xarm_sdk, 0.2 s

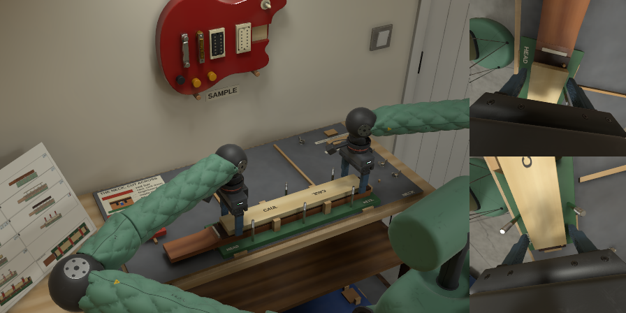R 628 -207 77, 0 0 -100, 100 0 0, 80. L 629 203 76, 0 0 -100, 100 -1 0, 80. Base. Camera -478 721 1150, 74 -35 -57, -44 -90 -1
right.set_servo_cartesian([628.3, -206.7, 77.1, -180.0, 0.0, 89.8])
right.set_gripper_position(615)
left.set_servo_cartesian([629.2, 203.0, 76.1, -180.0, 0.1, 89.6])
left.set_gripper_position(615)
base.move(0.0, 0.0, 0.0)

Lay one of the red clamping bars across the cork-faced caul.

right.set_servo_cartesian([628.6, -207.2, 81.6, -180.0, 0.0, 89.8])
left.set_servo_cartesian([629.0, 203.5, 83.6, -180.0, 0.1, 89.6])
